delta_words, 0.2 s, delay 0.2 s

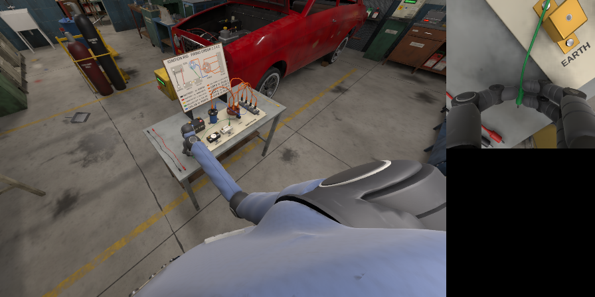R -213 901 631, 0 100 -1, 100 -1 -7, 5, tips 0 -15 157, 15 11 159, -15 13 159. Base. Camera 1721, 0 79 61, 100 0 0

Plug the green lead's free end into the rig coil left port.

R right 12 up 48 away 23 tipaway 6 cw 1 close 5t500515492i500488494m500487494 B500500500
